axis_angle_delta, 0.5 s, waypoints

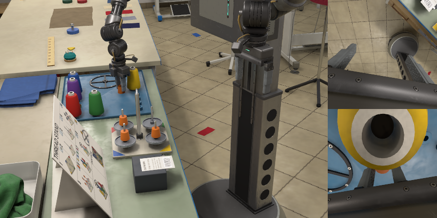R 351 -462 31, 0 0 -100, -16 99 0, 33. L 367 478 412, 0 0 -100, 0 -100 0, 110. Base. Camera 1231 1393 984, -46 -76 -47, -85 53 -3

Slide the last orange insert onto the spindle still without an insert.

right position: 0.7 4.2 3.5; rotation: -0.03 -0.05 1.00 4.2; gripper: 0.0
left position: 0.0 0.0 0.0
base: 0.0 0.0 0.0
